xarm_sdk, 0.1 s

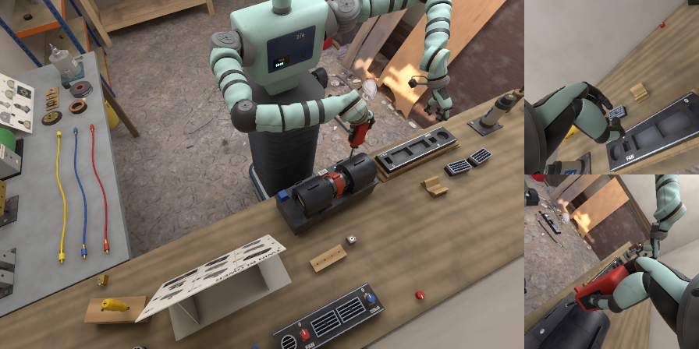R 420 93 276, 3 3 -100, -18 98 2, 34, tips 24 14 104, 15 62 105, 2 60 104. L 468 382 240, 0 0 -100, -99 -17 0, 9, tips 14 -24 91, 15 -55 91, 5 -37 62. Base. Camera 876 -418 992, -52 16 -84, 41 91 -8
right.set_servo_cartesian([420.1, 93.1, 275.7, 178.9, 2.1, -169.9])
right.set_gripper_position(362)
right.move_thumb(24.1, 14.1, 104.2)
right.move_index(15.4, 61.9, 105.2)
right.move_middle(1.9, 60.1, 104.5)
left.set_servo_cartesian([468.3, 381.9, 239.8, 179.7, -0.1, -80.1])
left.set_gripper_position(94)
left.move_thumb(14.1, -24.1, 91.0)
left.move_index(14.5, -54.8, 91.5)
left.move_middle(5.0, -36.5, 62.1)
base.move(0.0, 0.0, 0.0)

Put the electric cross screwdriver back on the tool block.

right.set_servo_cartesian([419.8, 92.7, 277.1, 178.9, 2.1, -163.4])
right.set_gripper_position(196)
right.move_thumb(23.1, 41.1, 96.2)
right.move_index(16.7, 44.7, 100.1)
right.move_middle(2.2, 53.2, 102.6)
left.set_servo_cartesian([468.3, 381.7, 239.6, 179.8, -0.1, -80.1])
left.set_gripper_position(97)
left.move_thumb(14.2, -24.3, 91.0)
left.move_index(14.2, -54.3, 91.3)
left.move_middle(4.8, -36.9, 61.9)
base.move(-0.1, 0.2, 0.0)
